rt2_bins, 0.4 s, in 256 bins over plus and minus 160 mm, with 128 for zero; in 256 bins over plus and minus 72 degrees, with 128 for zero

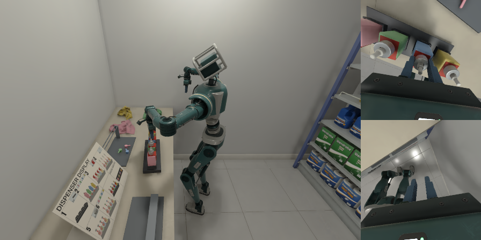R 333 -333 281, 0 0 -100, 18 -98 0, 22. L 344 336 157, 0 0 -100, 63 -78 0, 33. Base. Camera -208 1205 883, 31 -81 -50, -93 -38 4

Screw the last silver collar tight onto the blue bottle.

0 128 128 128 128 128 128 205 128 129 128 128 128 45 189 128 128 128
